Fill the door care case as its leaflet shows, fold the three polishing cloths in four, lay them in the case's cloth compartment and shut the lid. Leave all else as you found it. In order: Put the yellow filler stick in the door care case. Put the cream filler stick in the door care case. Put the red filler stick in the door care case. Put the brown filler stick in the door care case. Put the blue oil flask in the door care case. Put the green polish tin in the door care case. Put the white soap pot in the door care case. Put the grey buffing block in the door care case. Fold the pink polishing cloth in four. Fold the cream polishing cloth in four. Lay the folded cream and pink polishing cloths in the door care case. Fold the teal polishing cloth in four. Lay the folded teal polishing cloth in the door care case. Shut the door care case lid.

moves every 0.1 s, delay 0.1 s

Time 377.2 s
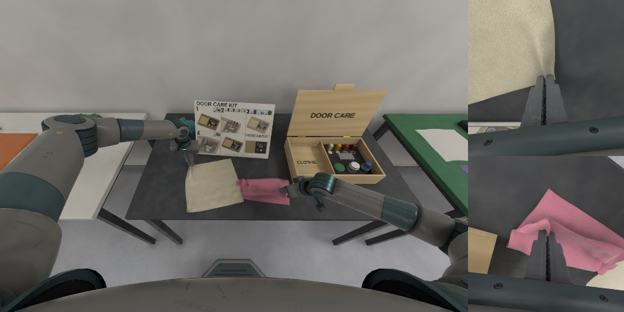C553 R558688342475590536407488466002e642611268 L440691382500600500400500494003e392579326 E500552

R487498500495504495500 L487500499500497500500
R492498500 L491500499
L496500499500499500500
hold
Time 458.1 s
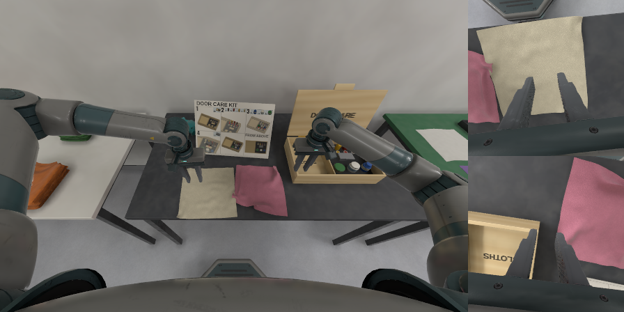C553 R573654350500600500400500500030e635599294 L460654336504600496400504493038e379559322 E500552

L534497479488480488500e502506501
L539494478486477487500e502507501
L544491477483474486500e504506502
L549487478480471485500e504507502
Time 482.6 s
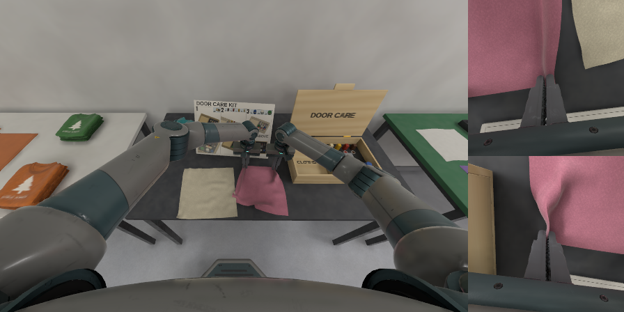C553 R555692376500600500400500505003e605613308 L515692380500600500400500509003e453590333 E500552

hold
R499498498501501500500 L498496498501500500500
R499495497 L498494496
R498489493502501500500 L498487493502501499500
R498482489503501500500 L499481489503501499500
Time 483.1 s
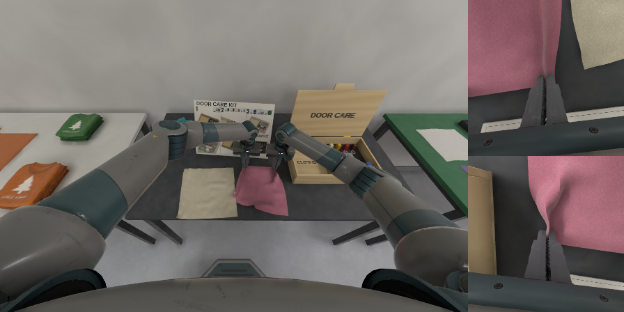C553 R555691376500600500400500506003e606613308 L515691379500600500400500509003e451590333 E500552

R498476484505502500500 L499475485504501499500
R497473482505503500500 L499472482505500499500
R497473479507503501500 L498471480507500498500
R496474479509502501500 L498472479509501497500e475480507
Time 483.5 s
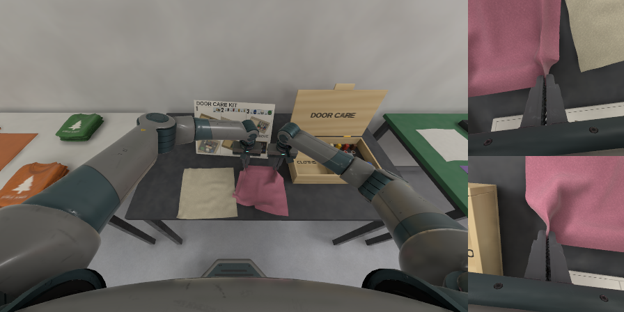C553 R554683371500600506400499508003e611613305 L515683375501600506400501510003e444585335 E500552

R497475478511501501500 L497474478511501497500
R497475477513500501500 L498475477512501496500
R497476476514500502500 L497476476513501496500
R497477476514500502500 L497477476514501496500
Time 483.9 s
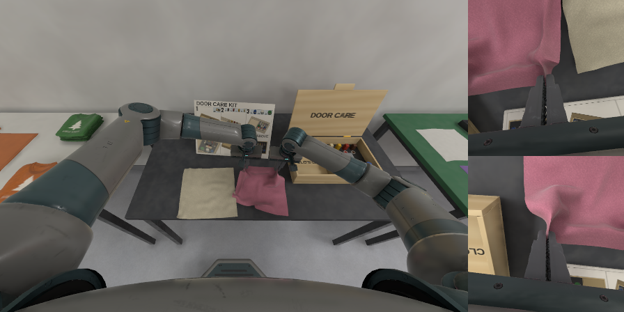C553 R554675364499598520400497509003e619613298 L514675368505598519401503511003e434578337 E500552

R497480476515500501500 L497480477514501496500
R497484477515500500500 L497485477515501496500
R497490477516500499500 L498490478516501497500
R497494478517500499500 L498494477516501497500e498510497
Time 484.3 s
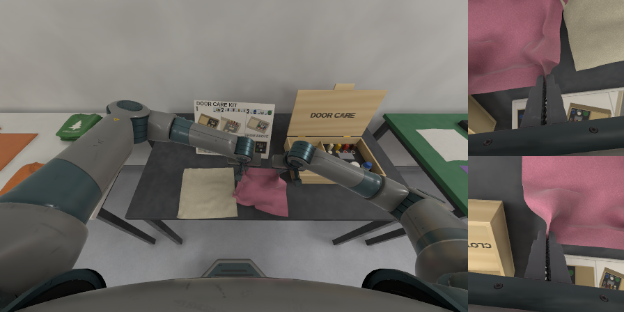C553 R553669356498593537400495508003e626614290 L513668360510593536401505513003e428577338 E500552

R496496477517500499500 L498496478517501498500
R497497477518500499500 L498497478517501498500
R497500476518500499500e507512471 L498500477517500498500
R497503476518500498500 L497503476517500497500
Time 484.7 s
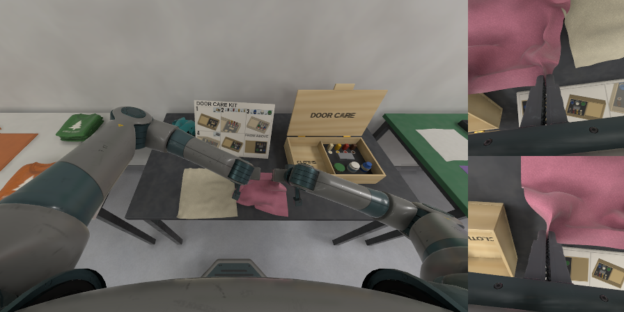C553 R552668349500584555400495507003e630618280 L513667353512584553401505515003e427581336 E500552

R496507476517500498500 L497507476518500497500
R496510475517500498500 L497511476518501498500e513534488
R497513475517501498500 L497514475518501498500e517534487
R497514474518500498500 L498514475517501498500e517535485
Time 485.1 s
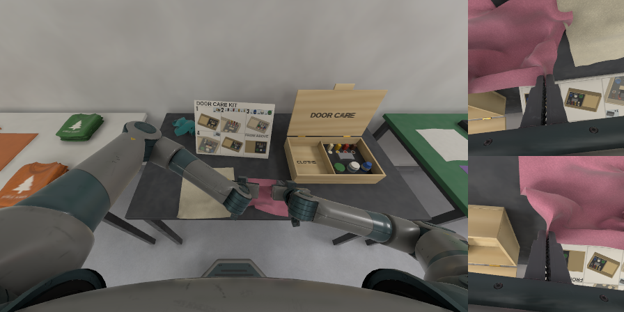C553 R552671341502571570400496507003e631623270 L512670345515571569401505516003e430591333 E500552

R497514475517500498500 L498515475516500498500e511542480
R497514475515500499500 L498515476515500498500e504547474
R496515477513500499500 L497515477513500498500e498547471
R496515478511500499500 L497516479511500498500e494544470
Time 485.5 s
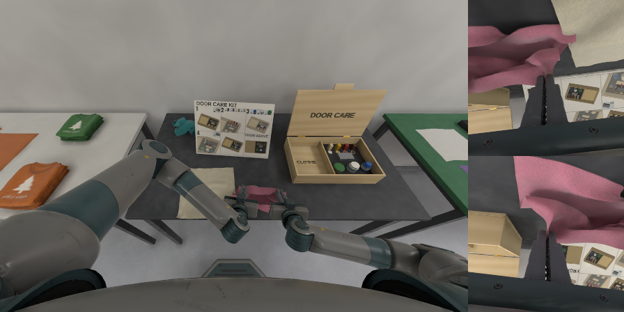C553 R551676333503557582400496506003e630629257 L512676338517556581402504518003e434605327 E500552

R497516479509500499500 L497516480509500499500e492541470
R498516480508501499500 L497516480508500499500e491539469
R498515481508500499500 L498515482508501499500e491536469
R497513483507500499500 L498514484507501499500e490531470
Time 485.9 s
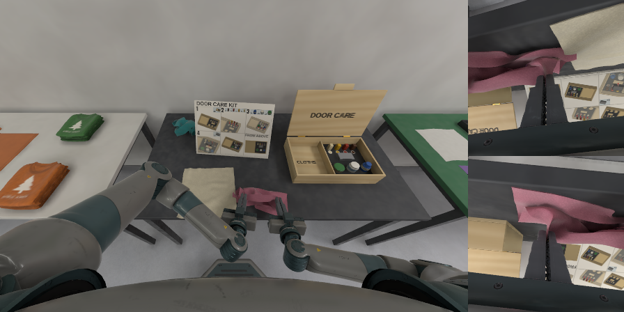C552 R550682327504547588400497506003e628632249 L511681331518547586402503518003e432620317 E500552

R498510487505500499500 L498510488505501499500e491524475
R498506492 L498506492503500500500e492516482
L498503495502500500500
hold
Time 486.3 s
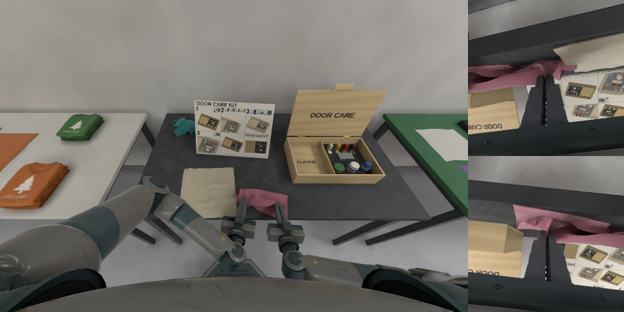C552 R550685323504542591400497506003e627634245 L511685328518542589402503519003e429629308 E500552

hold
hold
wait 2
R500498500 L500497500e497501499
R500495501 L500495502499500500500e493502497
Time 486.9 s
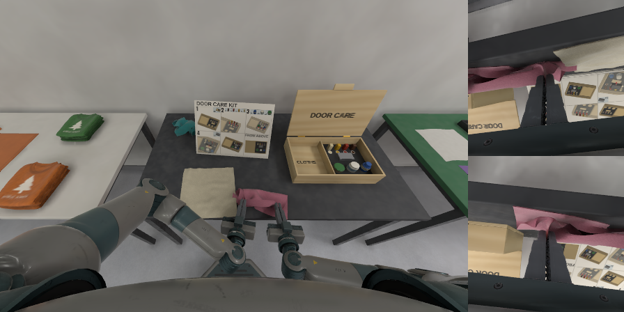C552 R550685323504542591400497506003e626635244 L511685327518542589402503519003e429630307 E500552

R501489504498501501500 L501490505498501500500e488502496
R502483508497501501500 L502484509496501500500e485500497
R503478511495501501500 L503478513495501500500e484498499
R503475514494501501500 L504475516494501500500
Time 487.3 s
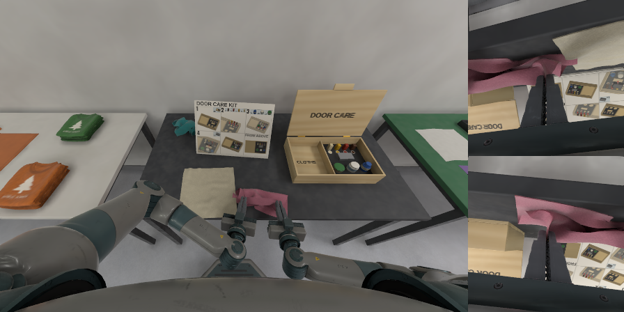C552 R551682325505545589400497507003e627634245 L512682330518545588402503519003e426630306 E500552

R504477516494501501500 L504476519494501500500
R504480519493501501500 L505479521493501500500
R504484522492501501500 L505484524492501501500
R504487524492501501500 L504488525492501501500e496479519
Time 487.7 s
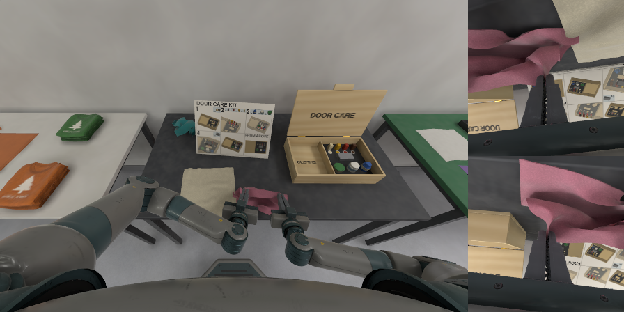C552 R552674331505551586400496508003e630631251 L513674336519552583402504520003e422627309 E500552

R504489524491501501500 L504490526491501501500
R503490524492501502500e503489528 L504491525492501501500
R503492521493501501500 L504493522493501501500
R503496516496501501500 L503496517
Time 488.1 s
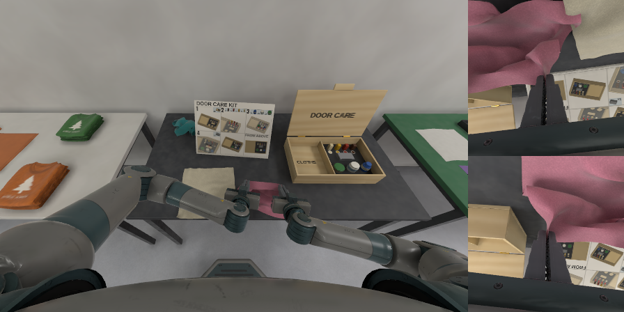C553 R554671339505560580401495510003e630628259 L515671345519560578402505521003e421620314 E500552

R502502507500501500500 L501501509500502500500
R500506499504501499500 L500506501504502499500
R498509491507501499500 L499509492507501499500
R497511486509501498500 L498512486509501498500e501514488
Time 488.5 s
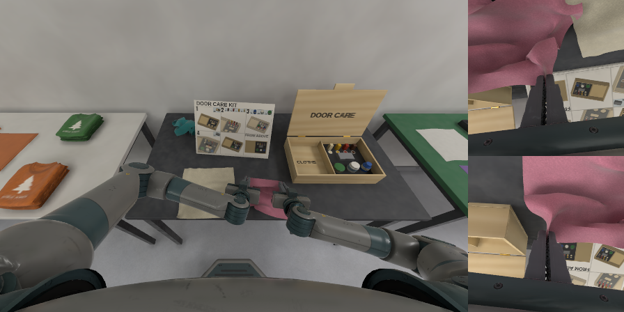C553 R554672341506560580401496511003e630627261 L516672348520560577403504522003e421618316 E500552

R497513483510501498500 L498513483510501498500e502515486
R497514482511501498500 L497513483511501498500e502516485
R496514482510500499500 L497513483510500498500e502517484
R496514483509500499500 L496514484509500498500e502516485
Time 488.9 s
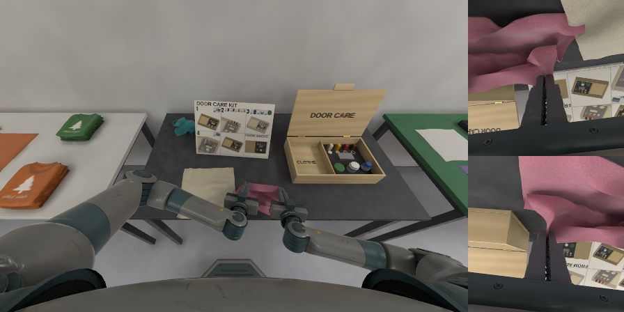C552 R554677336509550586401496512003e628631255 L515677343522550584403504524003e421623312 E500552

R496514485508500499500 L497514485507500499500
R497514486506500499500 L497515486506500499500
R497513487505500499500 L497513488505500499500
R497511489504500499500 L497512489505500499500
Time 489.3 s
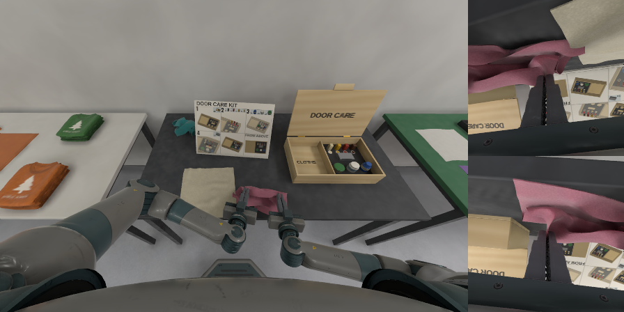C552 R553682332509542590401497511003e626634249 L514682339523543587403503524003e422629307 E500552

R498509491503500499500 L498508492
R498505494 L499505494
R499502497501500500500 L499502497
hold
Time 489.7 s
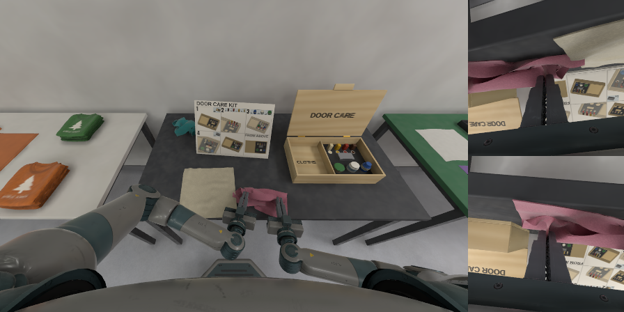C552 R552685329509539592401497511003e625636246 L514685336523539589403503524003e423632303 E500552

hold
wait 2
R498499498 L497498496501500500500
R497499497501499500500 L495498493501499500500
R495498496501497500500 L492497488502497500500
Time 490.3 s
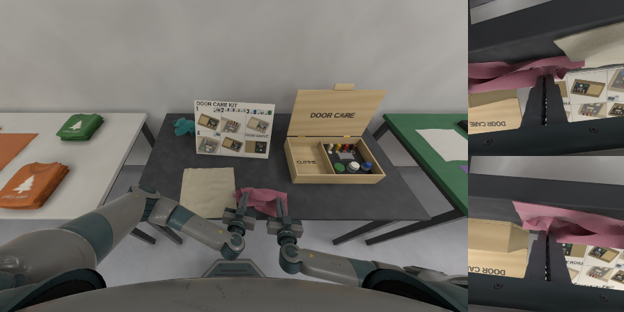C552 R552685329509539592401497511003e624636245 L514685336523539589403503524003e423632303 E500552

R494498495501496499500 L491497486502496499500e501506493
R495498495 L491497486
R496498496501497500500 L492497489501497500500
R497499498 L494498493501498500500
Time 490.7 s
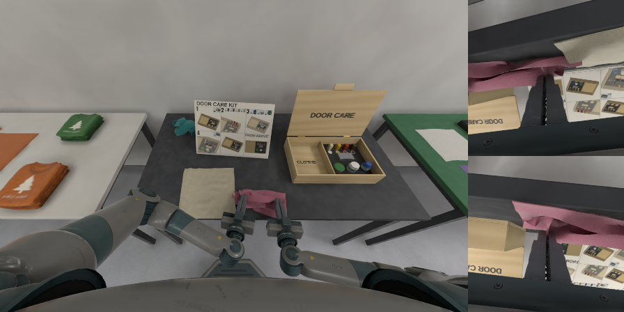C552 R551685328506538592400498508003e625636245 L511684332520538590402503521003e422634301 E500552

hold
hold
L499499499
hold
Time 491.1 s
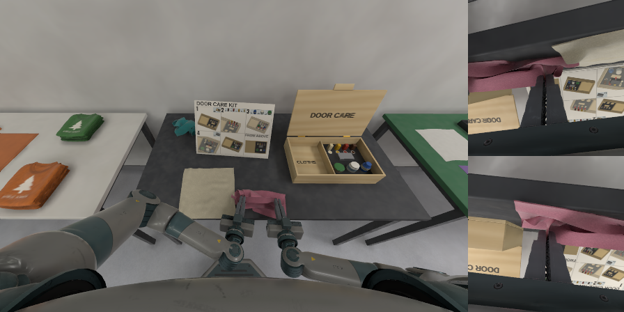C552 R550685328504537593400497506003e625635245 L510684330519537591402503519003e422635299 E500552

hold
R500499499500500499510 L499499499500500500505
R501499499500500499513 L498499499500500500513
R501498498 L497499499
R502498498500500500513 L496499499500499501513
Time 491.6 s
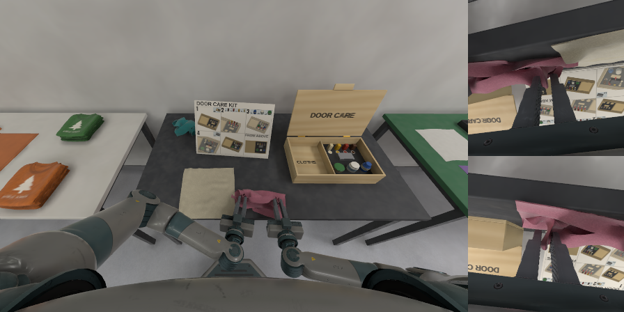C552 R550685328505537593400498506016e626635245 L510684330519537591402503519016e422635299 E500552

R503498497 L495498498
R505498497500500500513e504496502 L495498497499500500513
R505497496e505496502 L494497496
R505495496 L493496496e490503494
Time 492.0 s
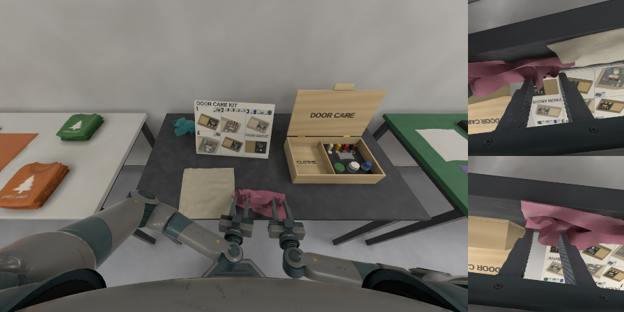C552 R552684327505537593400498506042e627634245 L509683330518538591402502519042e421635299 E500552

R504490493499500500500 L493491493499499500500e489506488
R503485489497499500500 L494484489498498500500e490506487
R501480486496498500500 L494479486496498501500e491507486
R500478486496498500500 L494478486496497501500e491509485
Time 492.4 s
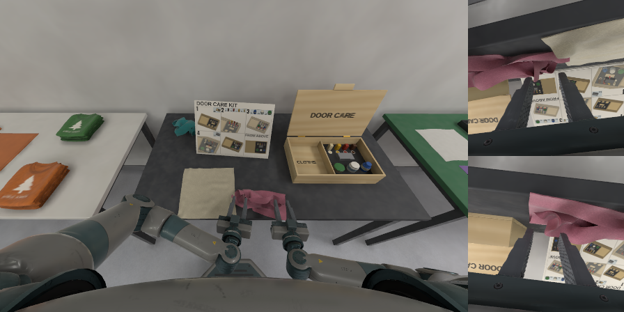C552 R554681324504539592400498505042e630632244 L507680327517540590402503517042e418636296 E500552

R499478490495498500500 L493478489495497501500e493507488
R497479495494498500500 L491479494494496501500e493506488
R495481503493499500500 L488480501492496501500e491504490
R494483508493500500500 L486483505490495502500e492501494
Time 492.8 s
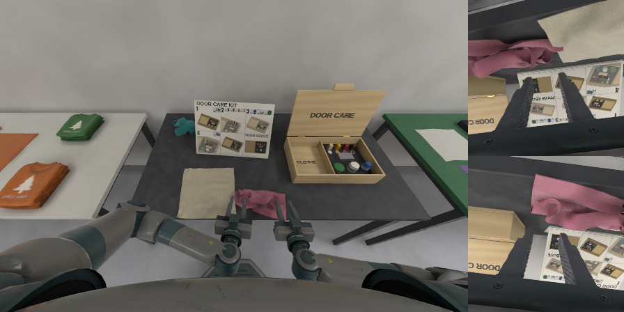C552 R553674322502545589400498503042e633629245 L504673325513546588401502514042e415638292 E500552

R494485509493500499500 L487485507491496501500e494498500
R494488507 L490488506493496501500
R496492504497500500500 L493493503
hold
